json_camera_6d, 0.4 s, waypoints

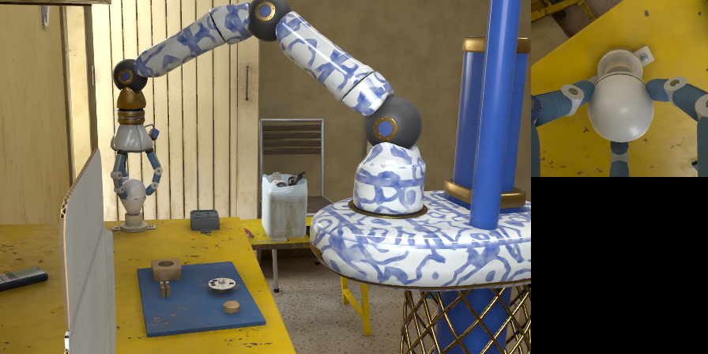R -298 28 1372, -2 98 20, 61 17 -77, 51, tips 0 -33 146, 30 17 146, -30 17 146. Base. Camera 433, 1 -97 -23
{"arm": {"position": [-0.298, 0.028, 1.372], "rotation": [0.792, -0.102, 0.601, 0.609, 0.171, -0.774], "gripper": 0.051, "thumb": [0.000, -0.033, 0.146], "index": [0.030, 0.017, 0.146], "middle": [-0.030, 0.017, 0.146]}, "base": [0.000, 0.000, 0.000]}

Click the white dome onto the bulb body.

{"arm": {"position": [-0.298, 0.032, 1.372], "rotation": [0.793, -0.125, 0.596, 0.609, 0.186, -0.771], "gripper": 0.037, "thumb": [0.000, -0.015, 0.140], "index": [0.007, 0.005, 0.136], "middle": [-0.008, 0.005, 0.137]}, "base": [0.000, 0.000, 0.000]}
